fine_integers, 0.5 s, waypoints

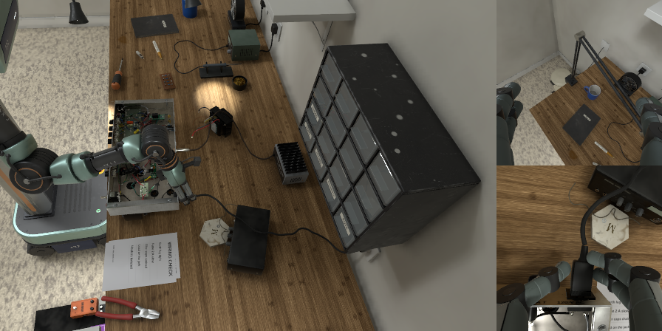R 563 -436 125, 31 -15 -94, 10 -98 19, 21, tips 0 -18 144, 12 16 146, -12 22 147. L 429 604 624, 51 52 -69, 74 -68 3, 126, tips 0 75 145, 12 -74 147, -12 -74 147. Camera 536 -969 1056, 20 54 -82, 97 -21 11
56261,-43625,12516,29251,1858,4496,2071,0,-1837,14379,1152,1644,14588,-1151,2245,14739,42921,60393,62351,-24138,-10763,-10584,12610,0,7515,14544,1151,-7409,14653,-1152,-7409,14653

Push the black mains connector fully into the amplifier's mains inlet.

56573,-43643,15430,29203,2265,4433,5261,0,-3512,14485,1151,3937,14586,-1151,3423,14650,42865,60453,62378,-24128,-10768,-10595,12610,0,7516,14543,1151,-7410,14652,-1152,-7410,14652
